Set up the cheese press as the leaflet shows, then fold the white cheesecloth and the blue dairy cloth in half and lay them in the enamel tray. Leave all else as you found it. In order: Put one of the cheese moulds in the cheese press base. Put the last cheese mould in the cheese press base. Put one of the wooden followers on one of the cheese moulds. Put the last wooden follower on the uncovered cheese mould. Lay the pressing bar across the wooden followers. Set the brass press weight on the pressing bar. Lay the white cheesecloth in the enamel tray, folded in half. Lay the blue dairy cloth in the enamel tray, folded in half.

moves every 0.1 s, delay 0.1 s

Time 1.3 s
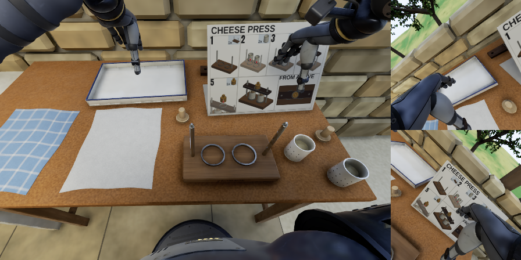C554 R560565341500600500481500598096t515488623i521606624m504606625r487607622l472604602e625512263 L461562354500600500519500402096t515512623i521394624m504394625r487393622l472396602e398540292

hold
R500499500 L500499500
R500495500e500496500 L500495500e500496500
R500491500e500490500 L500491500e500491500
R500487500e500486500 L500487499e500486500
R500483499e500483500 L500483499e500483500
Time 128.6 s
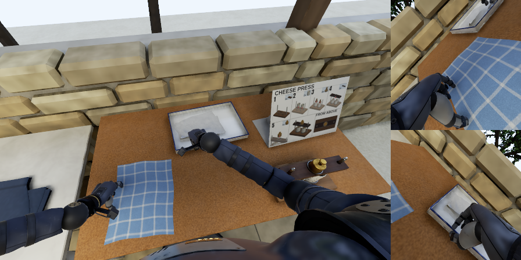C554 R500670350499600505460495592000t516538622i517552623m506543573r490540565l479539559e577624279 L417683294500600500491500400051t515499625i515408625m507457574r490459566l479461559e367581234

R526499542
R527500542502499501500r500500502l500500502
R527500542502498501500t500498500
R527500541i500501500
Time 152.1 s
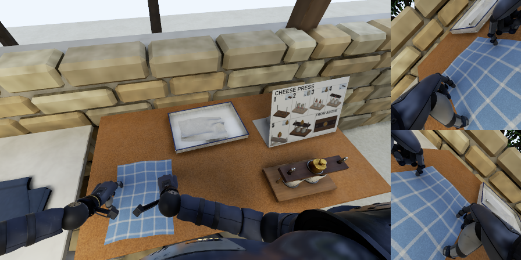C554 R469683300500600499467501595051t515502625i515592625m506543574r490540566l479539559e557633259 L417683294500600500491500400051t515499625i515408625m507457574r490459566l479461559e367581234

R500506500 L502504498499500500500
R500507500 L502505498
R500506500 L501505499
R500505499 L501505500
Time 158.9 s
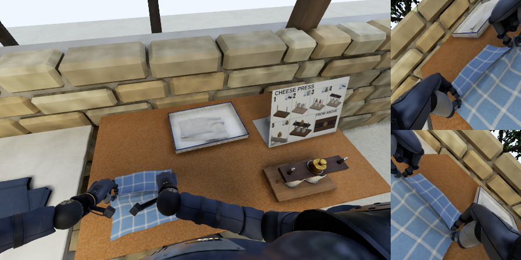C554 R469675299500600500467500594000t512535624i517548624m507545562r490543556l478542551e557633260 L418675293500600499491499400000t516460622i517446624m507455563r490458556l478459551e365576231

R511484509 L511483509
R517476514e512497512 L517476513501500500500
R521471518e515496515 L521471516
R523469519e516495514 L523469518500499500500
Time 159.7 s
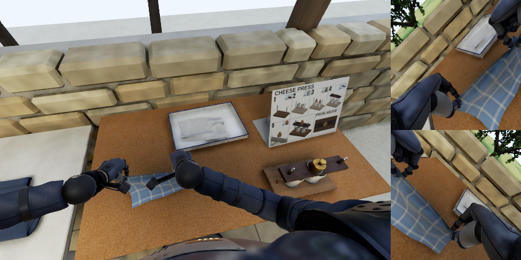C554 R485654314500600500466500594000t512535624i517548624m507545562r490543556l478542551e567630269 L434654307500600500493500400000t516460622i517446624m507455563r490458556l478459551e367575242

R532479534504499500500 L532479531504499501500
R533482537504499501500 L533481534504499501500
R533484537504499501500 L534483535504499501500
R533484537504498500500 L533484535505498501500
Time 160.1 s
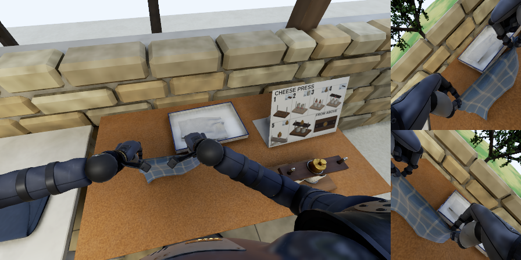C554 R499645329499600506464494593000t512535624i517548624m507545562r490543556l478542551e578625276 L448645321499600506495506400000t516460622i517446624m507455563r490458556l478459551e373579258

R533484537504498500500 L533484534505498501500e528507538
R533484537505499501500 L533484535504499501500e529502537
R533484537505499501500 L533484535504499500500e532501535
R532486539504499501500 L532486536505498500500e531501531
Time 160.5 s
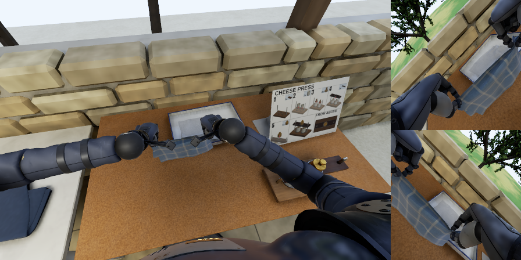C554 R511639343498599511462489592000t512535624i517548624m507545562r490543556l478542551e591617280 L461639334498599511497511401000t516460622i517446624m507455563r490458556l478459551e386582275

R529489541504499501500 L529488538505498501500e532501528
R526492543506498501500 L526491541506498501500e533501525
R523495545508498501500 L524494543508498501500e533501522
R521498547508498502500 L521497544508498502500e533502519
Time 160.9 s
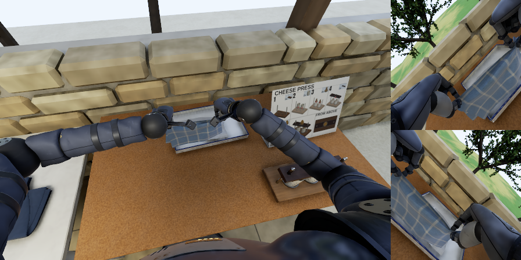C554 R526633365496598520460480590000t512535624i517548624m507545562r490543556l478542551e599610284 L475633354496598520500520402000t516460622i517446624m507455563r490458556l478459551e400582288

R519500549508498502500 L519500544508498502500e533502516
R518501549508498502500 L518501545509498502500e534501515
R517501548508498502500 L517502545508499502500
R516502547508498502500 L516502544508499501500
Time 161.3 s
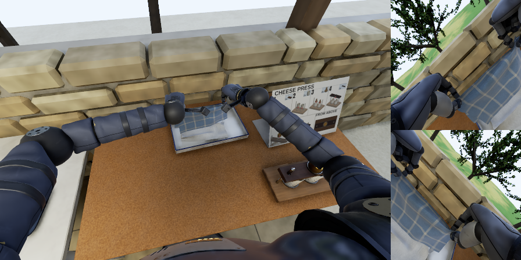C554 R533633384493595529458470586000t512535624i517548624m507545562r490543556l478542551e599606289 L483633372492595530502530405000t516460622i517446624m507455563r490458556l478459551e416583296

R514502544507498501500 L514501542508498501500
R509502537506499501500 L509502535507498501500
R504503530505499501500 L505503528505499501500
R500505524504499501500 L500505523504500501500e519498503
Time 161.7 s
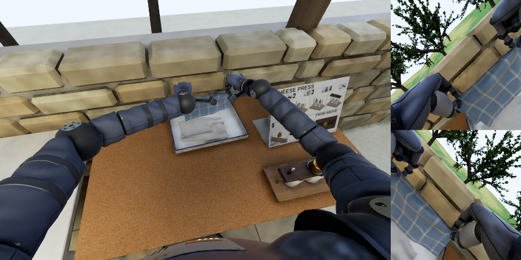C554 R539634405490591539457460581000t512535624i517548624m507545562r490543556l478542551e595602297 L489633392489591540504540408000t516460622i517446624m507455563r490458556l478459551e431583300

R498505520503500500500 L497505520504500501500
R497504516503500500500 L496504517
R497503512 L496504513502500500500
R498502506
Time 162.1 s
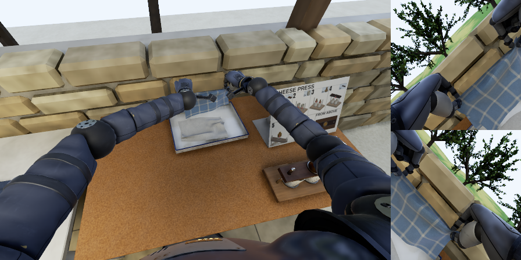C554 R539636414489589543457456579000t512535624i517548624m507545562r490543556l478542551e590600302 L489635401488589543503544410000t516460622i517446624m507455563r490458556l478459551e440583301

L499501501
hold
hold
hold
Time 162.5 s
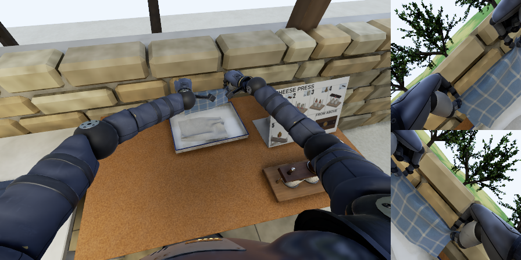C554 R538636415489589544457456579000t512535624i517548624m507545562r490543556l478542551e589600303 L489635402488589544503545411000t516460622i517446624m507455563r490458556l478459551e441583301

hold
L499500500
hold
L499500499
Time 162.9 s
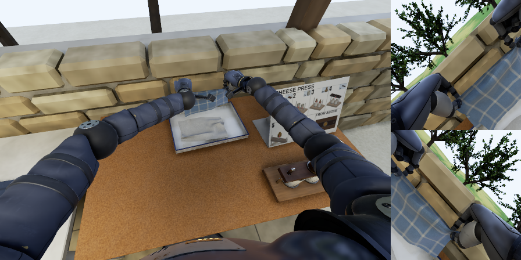C554 R538636415489589544457456579000t512535624i517548624m507545562r490543556l478542551e589600303 L489636402488589544503545411000t516460622i517446624m507455563r490458556l478459551e441583301

hold
hold
hold
hold
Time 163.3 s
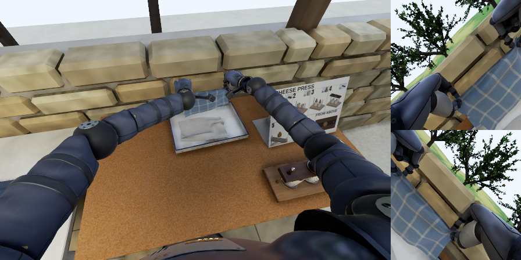C554 R538636415489589544457456579000t512535624i517548624m507545562r490543556l478542551e589600303 L489636402488589544503545411000t516460622i517446624m507455563r490458556l478459551e441583301

hold
hold
hold
hold
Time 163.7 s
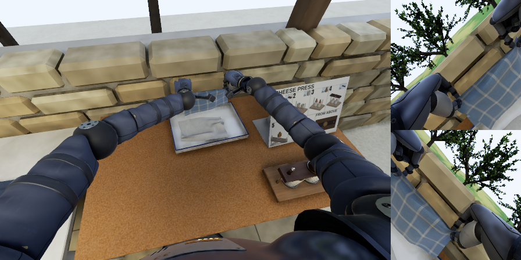C554 R538636415489589544457456579000t512535624i517548624m507545562r490543556l478542551e589600303 L488636402488589544503545411000t516460622i517446624m507455563r490458556l478459551e441583301

hold
hold
hold
hold
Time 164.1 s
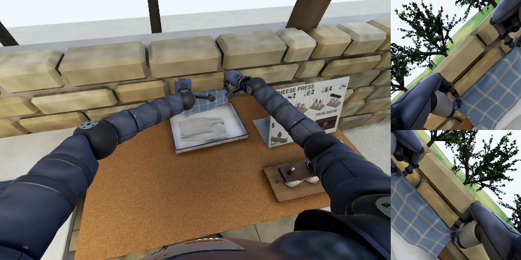C554 R538636415489589544457456579000t512535624i517548624m507545562r490543556l478542551e589600303 L488636402488589544503545411000t516460622i517446624m507455563r490458556l478459551e441583301

hold
hold
hold
hold
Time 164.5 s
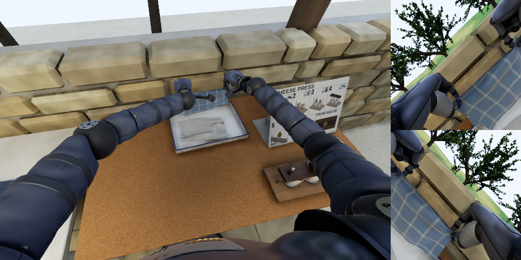C554 R538636415489589544457456579000t512535624i517548624m507545562r490543556l478542551e589600303 L488636402488589544503545411000t516460622i517446624m507455563r490458556l478459551e441583301

hold
hold
hold
hold
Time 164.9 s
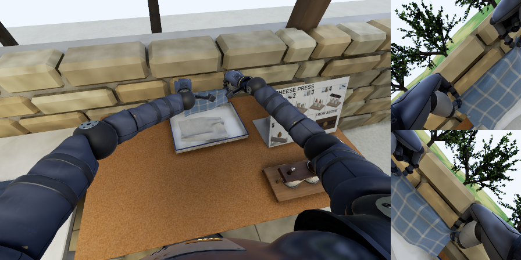C554 R538636415489589544457456579000t512535624i517548624m507545562r490543556l478542551e589600303 L488636402488589544503545411000t516460622i517446624m507455563r490458556l478459551e441583301

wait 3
R499504496500500501500 L498504495500500501500
R497509492 L497509491
R498512491 L498512490
R500512491501500500500 L500513491
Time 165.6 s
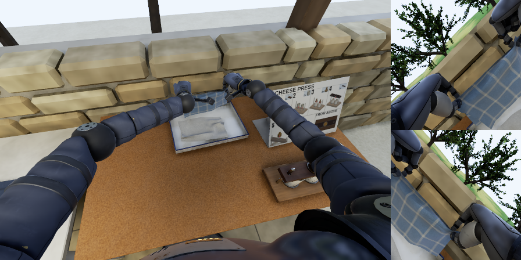C554 R538638413488589543457456579000t512535624i517548624m507545562r490543556l478542551e589601302 L488638399488589544503545411000t516460622i517446624m507455563r490458556l478459551e439585300

R502512492 L502513492
R504513494 L504513493
R506512497 L506512496
R508512498 L506511499
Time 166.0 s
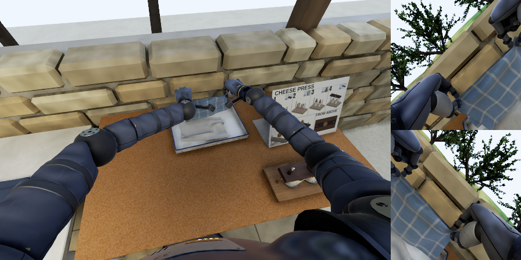C554 R539644410488589544457455578000t512535624i517548624m507545562r490543556l478542551e590604299 L489644396488589544503545411000t516460622i517446624m507455563r490458556l478459551e439588299

R508511500 L507511500
R508511501 L508510500
R507509501 L507509501
R507508501 L506508501
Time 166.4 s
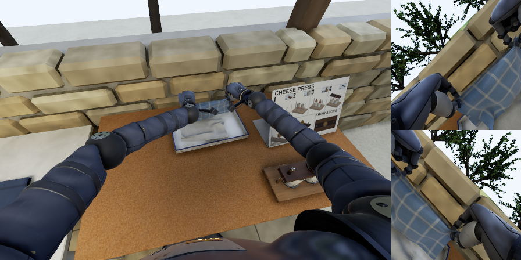C554 R542649410488589544457455578000t512535624i517548624m507545562r490543556l478542551e591604298 L492648396488589544503545411000t516460622i517446624m507455563r490458556l478459551e445590298

R504505500 L504505500
hold
hold
hold
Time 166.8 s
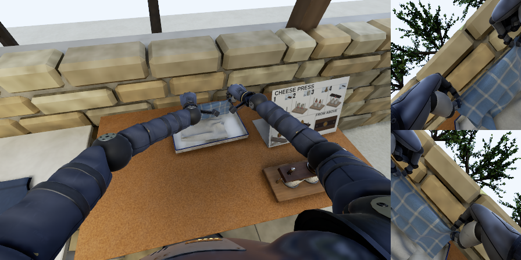C554 R544651410488589544457455578000t512535624i517548624m507545562r490543556l478542551e591603299 L494651397488589544503545411000t516460622i517446624m507455563r490458556l478459551e448591297

hold
hold
hold
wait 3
R499490500 L498491500500502500500e490493504
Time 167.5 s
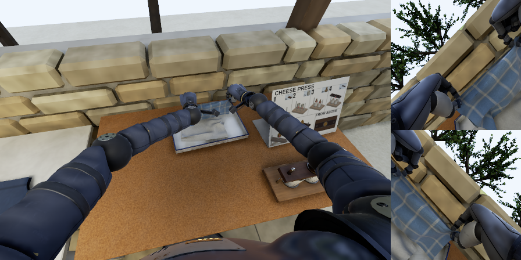C554 R544651410488589544457455578000t512535624i517548624m507545562r490543556l478542551e591603299 L494651397488589544503545411000t516460622i517446624m507455563r490458556l478459551e448591297

R498480500 L497482500501503500500
R498476500 L496477500501504500500
R497475501501500500500 L495476500500504500500
R494478507 L493478506501503500500
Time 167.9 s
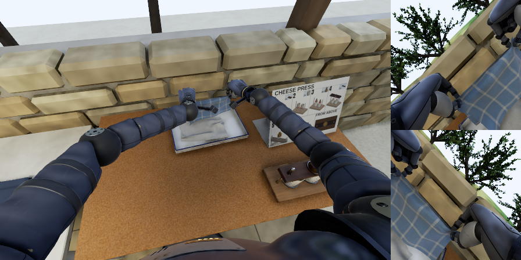C554 R543644410488589544457455578000t512535624i517548624m507545562r490543556l478542551e592603298 L493644397489589545499545411000t516460622i517446624m507455563r490458556l478459551e442588299

R492484513501500500500 L491484513502503500500
R490492519502500501500 L490492518501503500500
R490498521502500501500 L489498521501503500500
R491501519 L489501520502502500500
